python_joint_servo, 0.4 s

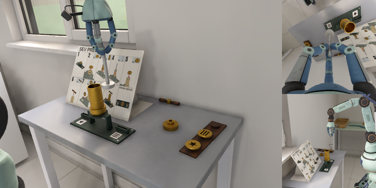R joints -3 0 104 -1 66 -25, 401 16 328, 1 -1 -100, 88 47 1, 6, tips 0 -9 146, 10 6 146, -10 6 146. Torso joints 269. Base. Camera -165 -443 470, 79 47 -39, 48 -88 -8
arm.servo_j([-0.046, 0.007, 1.820, -0.015, 1.160, -0.438])
arm.gripper.move(0.006)
arm.move_thumb(0.000, -0.009, 0.146)
arm.move_index(0.010, 0.006, 0.146)
arm.move_middle(-0.010, 0.006, 0.146)
torso.move(0.269)
base.move(0.000, 0.000, 0.000)

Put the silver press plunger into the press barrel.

arm.servo_j([-0.237, 0.114, 1.660, -0.038, 1.219, -0.716])
arm.gripper.move(0.003)
arm.move_thumb(0.000, 0.007, 0.137)
arm.move_index(-0.009, -0.006, 0.133)
arm.move_middle(0.009, -0.005, 0.134)
